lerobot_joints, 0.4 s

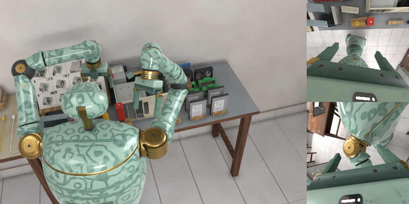R joints 100 23 -16 121 -63 143 -42, 130 -214 1346, -56 13 -82, 63 71 -32, 110. L joints 137 15 -102 91 164 -109 107, 411 31 1229, 0 0 -100, 0 -100 0, 110. Torso joints 346. Base. Camera -726 -312 2238, 71 6 -70, 2 -100 -6
{"right_j1.pos": 99.8, "right_j2.pos": 23.0, "right_j3.pos": -15.9, "right_j4.pos": 121.4, "right_j5.pos": -62.6, "right_j6.pos": 143.0, "right_j7.pos": -42.1, "right_grip.pos": 100, "left_j1.pos": 136.7, "left_j2.pos": 15.4, "left_j3.pos": -101.7, "left_j4.pos": 91.5, "left_j5.pos": 163.9, "left_j6.pos": -109.5, "left_j7.pos": 107.2, "left_grip.pos": 100, "t1.pos": 346.0, "forward.pos": 0.0, "left.pos": 0.0, "turn_left.pos": 0.0}

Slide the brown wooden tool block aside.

{"right_j1.pos": 103.4, "right_j2.pos": 25.4, "right_j3.pos": -37.8, "right_j4.pos": 123.9, "right_j5.pos": -85.2, "right_j6.pos": 140.9, "right_j7.pos": -56.9, "right_grip.pos": 100, "left_j1.pos": 136.8, "left_j2.pos": 15.4, "left_j3.pos": -101.6, "left_j4.pos": 91.4, "left_j5.pos": 164.0, "left_j6.pos": -109.5, "left_j7.pos": 107.2, "left_grip.pos": 100, "t1.pos": 345.4, "forward.pos": 0.0, "left.pos": 0.0, "turn_left.pos": 0.0}
